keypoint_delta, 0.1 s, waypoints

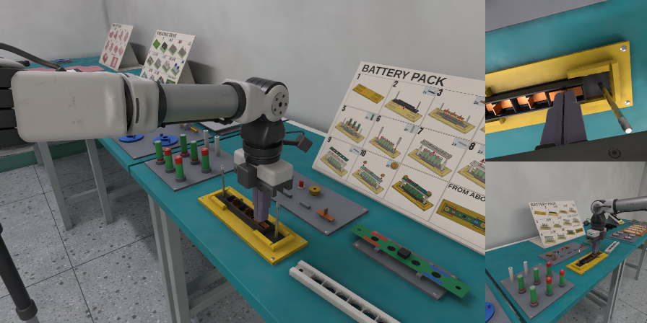R 31 371 515, 0 100 0, 60 0 -80, 0. Base. Camera 409, -1 45 89, 100 1 0

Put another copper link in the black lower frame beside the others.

R500504501500500498500500498
